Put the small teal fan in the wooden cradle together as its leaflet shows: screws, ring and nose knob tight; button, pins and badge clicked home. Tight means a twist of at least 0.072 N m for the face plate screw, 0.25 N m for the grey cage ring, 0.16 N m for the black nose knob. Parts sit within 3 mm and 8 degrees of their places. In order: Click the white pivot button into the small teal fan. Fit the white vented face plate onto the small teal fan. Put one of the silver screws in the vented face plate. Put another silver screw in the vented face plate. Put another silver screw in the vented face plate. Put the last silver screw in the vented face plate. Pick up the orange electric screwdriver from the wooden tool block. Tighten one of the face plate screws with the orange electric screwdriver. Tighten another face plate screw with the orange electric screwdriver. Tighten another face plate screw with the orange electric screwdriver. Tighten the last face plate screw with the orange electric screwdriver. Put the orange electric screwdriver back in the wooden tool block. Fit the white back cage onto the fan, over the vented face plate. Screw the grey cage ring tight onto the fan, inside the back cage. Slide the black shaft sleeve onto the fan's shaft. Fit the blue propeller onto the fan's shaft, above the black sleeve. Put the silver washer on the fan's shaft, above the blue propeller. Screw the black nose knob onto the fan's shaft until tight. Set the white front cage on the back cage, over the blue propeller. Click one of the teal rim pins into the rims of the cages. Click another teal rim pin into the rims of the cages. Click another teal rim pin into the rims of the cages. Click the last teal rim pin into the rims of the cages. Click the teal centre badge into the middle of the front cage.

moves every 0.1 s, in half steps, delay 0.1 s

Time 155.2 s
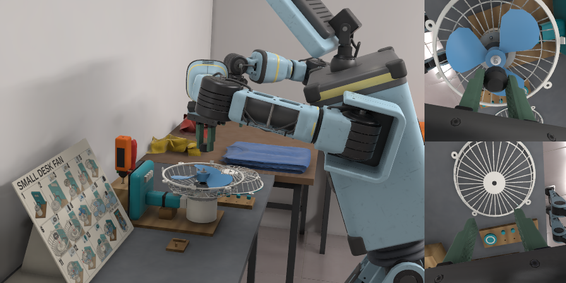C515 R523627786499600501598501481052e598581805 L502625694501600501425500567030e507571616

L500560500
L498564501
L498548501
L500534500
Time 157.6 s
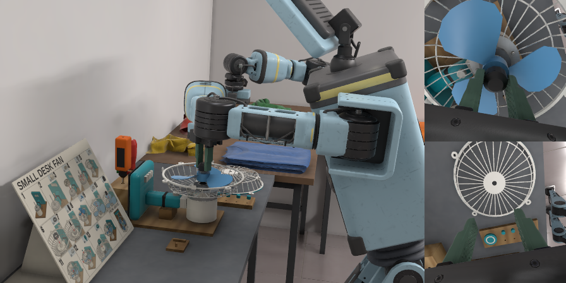C515 R523627786499600501598501481052e598581805 L501640694501600500554500416030e505583616

L503502501500610500500
L503502501500610500500e500502500
L502502499500610500500
L502502499500610500500
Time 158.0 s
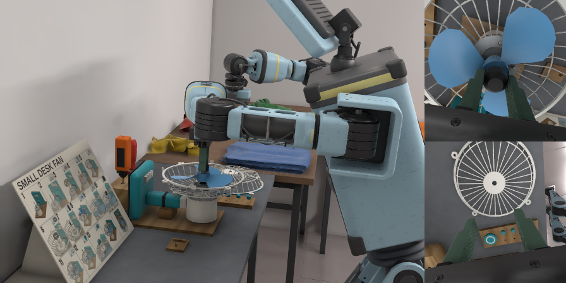C515 R523627786499600501598501481052e598581805 L501640694500600500474500403030e505584617

L502502499500610500500e500500500
L502502499500610500500
L502500499500602500500
L502500499500564500500
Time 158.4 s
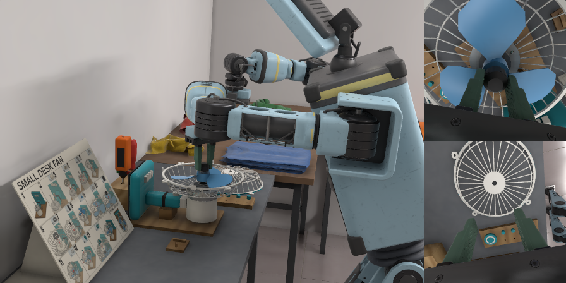C515 R523627786499600501598501481052e598581805 L501640694500600501412501453030e505584616

L502500499500524500500
hold
hold
L500500500500500500510
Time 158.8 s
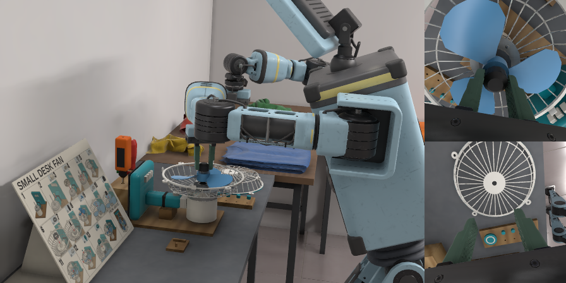C515 R523627786499600501598501481052e598581805 L501640694500600501402501480030e505585616

L500500500500500500509
hold
hold
L500500500500490500500
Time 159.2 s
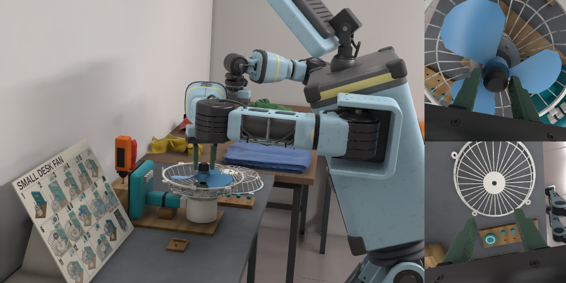C515 R523627786499600501598501481052e598581805 L501640694501600501402501480039e505585616

L500500500500450500500e500494500
L502500499500408500500
L502498499500386500500
L500500500500382500500e499496498
